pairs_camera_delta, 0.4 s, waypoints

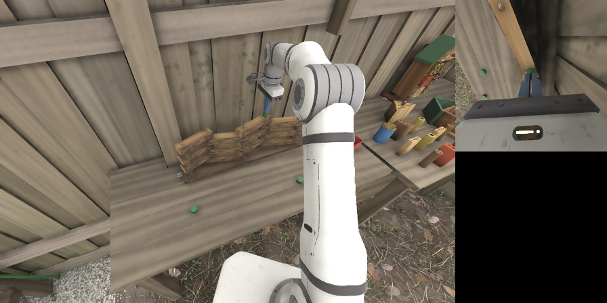R 164 -179 809, 0 66 75, -37 -70 62, 3. Base. Head 16 48. Camera 713, 0 -67 -74

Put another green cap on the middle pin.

position x=+19 y=-7 z=-26 rotation rx=-0.4 ry=+0.1 rz=-0.1 grip=+37 | base forward=+0 left=+0 turn_left=+0.0 | head pan=-0.1 tilt=+0.0
